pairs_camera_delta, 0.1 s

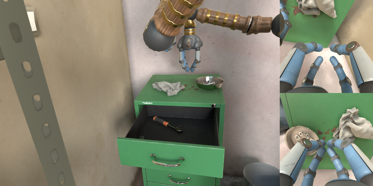R 272 -136 1122, 10 92 37, -49 -28 83, 13, tips 0 -17 179, 16 0 178, 0 16 179, -15 0 178. L 130 -265 1181, -6 75 66, -64 47 -60, 36, tips 0 28 179, 28 0 179, 0 -28 179, -28 0 179. Camera 1297, -10 -92 -38

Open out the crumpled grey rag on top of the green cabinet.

R: position x=+0 y=+0 z=+0 rotation rx=+0.0 ry=+0.0 rz=-0.1 grip=+1 thumb thumb_x=+0 thumb_y=+0 thumb_z=-1 index index_x=+0 index_y=+0 index_z=+0 middle middle_x=+0 middle_y=+0 middle_z=+0 ring ring_x=+0 ring_y=+0 ring_z=+0 | L: position x=-10 y=+22 z=-4 rotation rx=-3.6 ry=+5.5 rz=+0.7 grip=+1 index index_x=+0 index_y=+0 index_z=+0 middle middle_x=+0 middle_y=+0 middle_z=+0 ring ring_x=+0 ring_y=+0 ring_z=+0
